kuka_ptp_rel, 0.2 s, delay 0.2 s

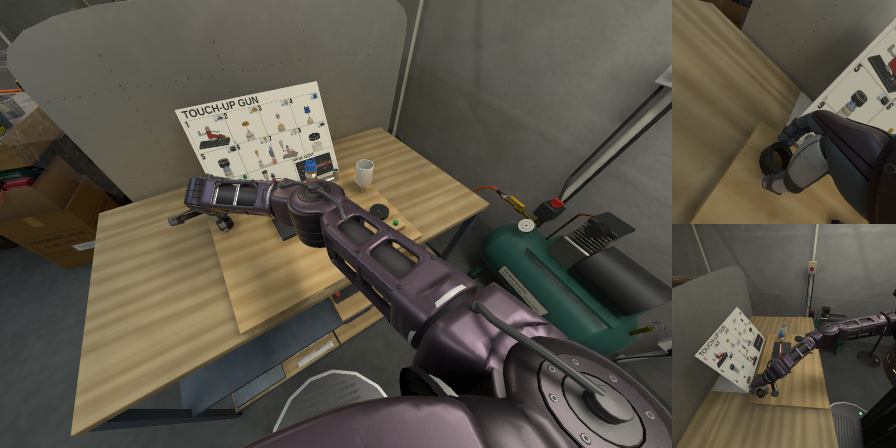R joints 79 -11 -95 45 53 -58 59, 620 154 889, 0 0 -100, 99 17 0, 48, tips 13 9 105, 20 69 105, 5 70 106, -8 33 56, -18 33 50. Torso joints 663. Base. Camera 125 -24 1379, 61 -20 -77, -31 -95 0

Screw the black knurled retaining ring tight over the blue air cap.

GRIP(36.0)
SET_middle({middle_x 0.0, middle_y -1.1, middle_z 0.0})
